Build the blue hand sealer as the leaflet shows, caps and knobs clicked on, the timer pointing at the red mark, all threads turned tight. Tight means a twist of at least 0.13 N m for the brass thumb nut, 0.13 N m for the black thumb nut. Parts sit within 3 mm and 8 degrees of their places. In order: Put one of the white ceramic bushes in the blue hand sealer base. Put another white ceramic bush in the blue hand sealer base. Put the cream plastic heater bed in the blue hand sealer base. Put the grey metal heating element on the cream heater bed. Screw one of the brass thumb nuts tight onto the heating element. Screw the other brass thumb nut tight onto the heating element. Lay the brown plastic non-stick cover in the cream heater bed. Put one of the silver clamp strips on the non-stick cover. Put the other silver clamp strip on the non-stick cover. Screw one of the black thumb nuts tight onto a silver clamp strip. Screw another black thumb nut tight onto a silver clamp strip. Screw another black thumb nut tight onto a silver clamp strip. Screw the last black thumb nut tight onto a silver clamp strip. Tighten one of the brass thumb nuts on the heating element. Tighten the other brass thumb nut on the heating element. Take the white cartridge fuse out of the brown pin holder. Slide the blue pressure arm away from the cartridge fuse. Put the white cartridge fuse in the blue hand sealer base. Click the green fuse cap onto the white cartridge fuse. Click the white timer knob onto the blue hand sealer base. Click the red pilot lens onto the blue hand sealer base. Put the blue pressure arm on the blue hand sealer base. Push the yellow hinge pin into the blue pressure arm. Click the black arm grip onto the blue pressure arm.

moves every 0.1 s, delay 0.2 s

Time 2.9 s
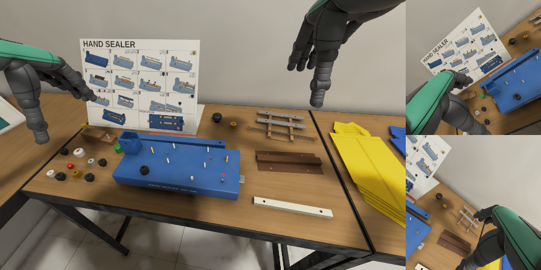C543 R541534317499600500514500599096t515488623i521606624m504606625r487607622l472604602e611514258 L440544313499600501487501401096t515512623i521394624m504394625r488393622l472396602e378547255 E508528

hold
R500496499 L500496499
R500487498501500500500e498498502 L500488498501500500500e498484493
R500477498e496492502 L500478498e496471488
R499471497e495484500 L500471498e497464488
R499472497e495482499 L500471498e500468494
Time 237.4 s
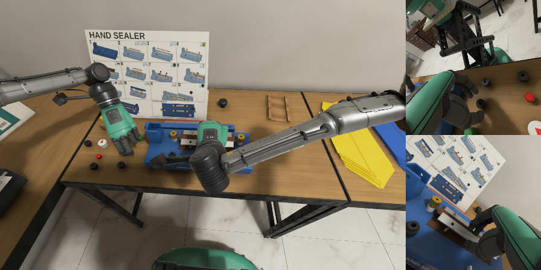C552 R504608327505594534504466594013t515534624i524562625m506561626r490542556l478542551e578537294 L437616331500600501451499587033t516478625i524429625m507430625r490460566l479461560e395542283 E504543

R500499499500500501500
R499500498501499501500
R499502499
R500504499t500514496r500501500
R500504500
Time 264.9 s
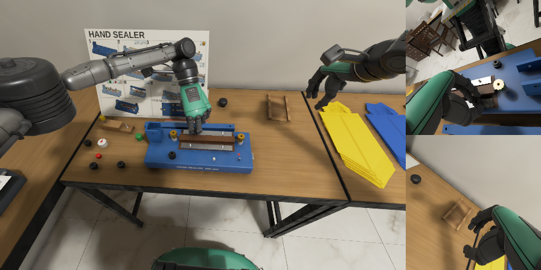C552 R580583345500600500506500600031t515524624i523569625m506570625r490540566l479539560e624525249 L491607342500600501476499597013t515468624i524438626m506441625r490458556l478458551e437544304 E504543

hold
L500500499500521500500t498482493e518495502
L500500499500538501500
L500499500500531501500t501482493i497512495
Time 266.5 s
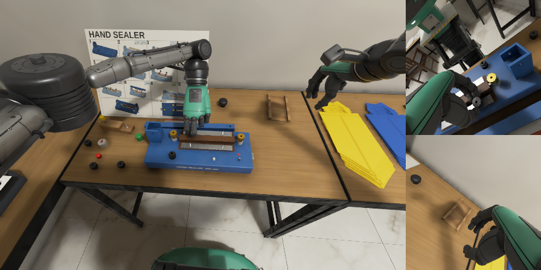C552 R580583345500600500506500600031t515524624i523569625m506570625r490540566l479539560e625525250 L491607342499600502486498599018t509470623i525435625m506438625r490457556l478458551e440544304 E504543

L500500499500443499500t504501501i499497500r500501504l501501504e443502485
L501500499500443499500i499498500m500500501r500501506l501502504
L501500499500443498500r500501505l500501504e448496478
L501500499500444498500t501500500l500500504
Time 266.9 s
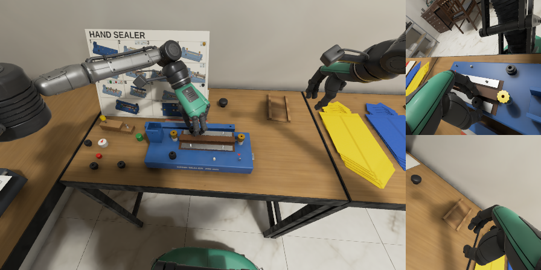C552 R580583346500600500506500600031t515524624i523569625m506570625r490540566l479539560e625525250 L491607343498600502414497551027t514474624i523431625m506432625r490459562l479461556e419545299 E504543

L500500500500448498500l500500502
L500500499500452498500i500501500r500500501l501500501e472485484
L500499499500455499500
L501498499500459499500i501502500
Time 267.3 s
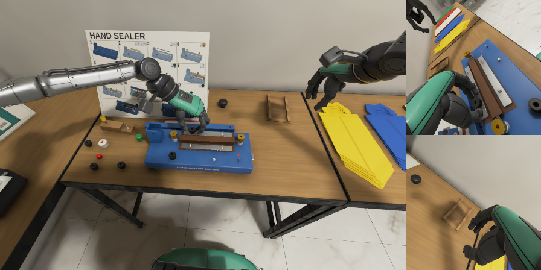C552 R580583346500600500506500600031t515524624i523569625m506570625r490540566l479539560e625525250 L491608343499600502402499482027t515474624i523431625m506433626r490460566l479461559e403541291 E504543

L501498499500461499500i501499500m500501500e491498493
L501500498500460499500t500495500i500505500m500506500e494518493
L500500499500457499500i500509500e499531495
L500499501500465499500t502496500i500504500m500506499
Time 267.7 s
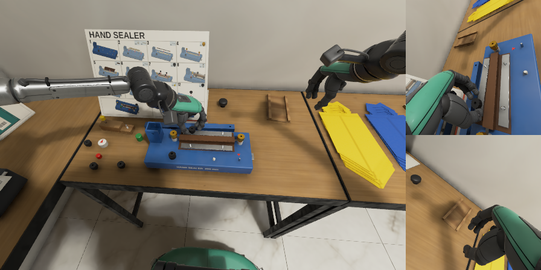C552 R580583346500600500506500600031t515524624i523569625m506570625r490540566l479539560e625525250 L491607342499600502422500437023t513472624i524432625m506435626r490460566l479461559e399540288 E504543

L500500500500496500500t503503500i500505500m500501499
L500501500500527501500t502495499i499501500m500504499
L499501500500541501500t501487496i499505498m500507497r500500497l500499498
L499501500500542500500t502480494i499508497m500510496l500500497
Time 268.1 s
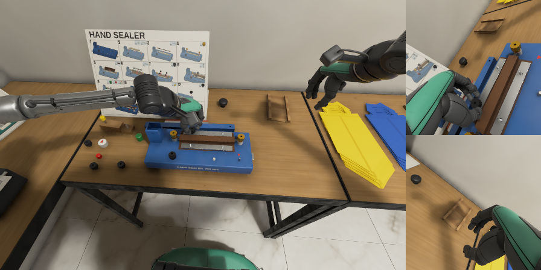C552 R580583346500600500506500600031t515524624i523569625m506570625r490540566l479539560e625525250 L491607342499600501424500435016t516470624i523439625m506438625r490460566l479461559e399544287 E504543

L500500501500542500500t500481493i499508497m499511495r500500497l501500497
L500500501500545500500t498485495i499506498m499509496r500500497l501500498
L501500500500548500500t495487496m500507497r500500497l501499498
L501500499500552500500t493486496r500500497l500500498
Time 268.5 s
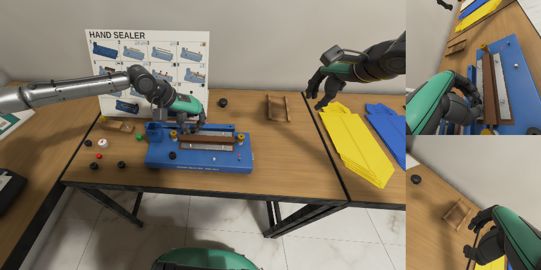C552 R580583346500600500506500600031t515524624i523569625m506570625r490540566l479539560e625525250 L490608343499600502400499491012t521467623i524439625m505441624r490460562l479461556e402545289 E504543

L501499498500555500500t492487496m501504498r500500497l500500498e540507522
L501499498500557500500t491485495i499509497m501505498l500500498
L501499498500557500500t491483493i498510496m501506497r499499498l500499498
L501499497499557501500t494482493i498512496m501504498e556493520
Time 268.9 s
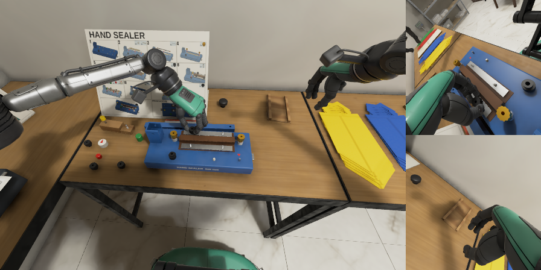C552 R580583346500600500506500600031t515524624i523569625m506570625r490540566l479539560e625525249 L491608343500600502416499554013t518468624i524437625m505443624r491460559l479460553e417549297 E504543

L499498497500557501500t499482493m500502499r500499498l500499499
L498498498500541502500t503482494i499513496r500499499l500499499
L497498498500519502500
Lt507484495i498513495m500501500r500499499l500499499
